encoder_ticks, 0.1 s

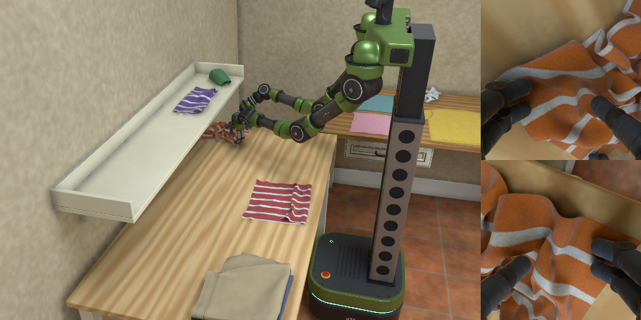R joints 17 24 75 43 -57 127, 717 -322 28, 29 13 -95, -86 -41 -32, 55, tips 0 -37 146, 12 35 147, -12 35 147. L joints -30 38 51 27 -29 149, 714 -182 31, 28 -27 -92, 66 -64 39, 54, tips 0 36 145, 12 -35 146, -12 -35 146. Torso joints 588. Base. Camera 60 1904 1182, 25 -82 -51, -96 -27 -2
2245,2325,2896,2541,1398,3495,55,0,-37,146,12,35,147,-12,35,147,1711,2475,2630,2360,1716,3740,54,0,36,145,12,-35,146,-12,-35,146,588,0,0,2048

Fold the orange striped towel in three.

2232,2308,2921,2529,1395,3513,56,0,-37,146,12,36,147,-12,36,147,1718,2454,2664,2338,1692,3762,55,0,37,145,12,-36,146,-12,-36,147,588,0,0,2048
